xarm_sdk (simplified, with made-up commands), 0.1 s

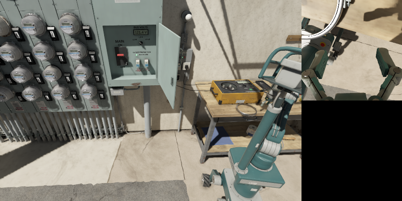R 530 -187 91, 4 10 -99, 47 -88 -7, 65. Base. Camera -776 690 995, 81 12 -58, 14 -99 -1
arm.set_servo_cartesian([530.4, -187.5, 91.4, -176.0, -4.8, 27.7])
arm.set_gripper_position(784)
base.move(0.0, 0.0, 0.0)

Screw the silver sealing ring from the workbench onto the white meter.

arm.set_servo_cartesian([550.9, -187.3, 90.8, -174.6, -8.0, 42.0])
base.move(0.0, 0.2, 0.0)
